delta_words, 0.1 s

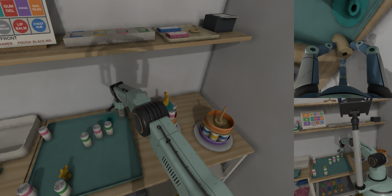R -180 664 697, -9 93 35, -24 -36 90, 42, tips 0 -29 146, 25 15 146, -25 15 147. Base. Camera 730, 0 63 78, 100 0 0

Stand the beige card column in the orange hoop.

R close 17t500512495i482489492m518489493
